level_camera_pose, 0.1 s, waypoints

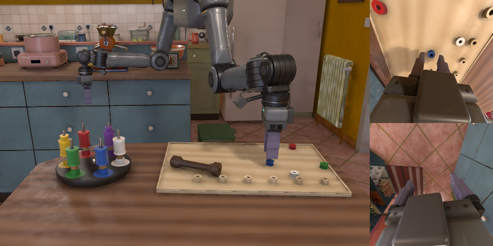R -485 409 1628, 0 100 0, -28 0 96, 94. L 219 339 794, 0 100 0, -10 0 -99, 35. Base. Camera 1247, 0 31 95, 100 1 0
R379602657500600500472500596094 L555585449500600500490500401035 B500500500

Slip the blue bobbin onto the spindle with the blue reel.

L554588449500600499490499401035
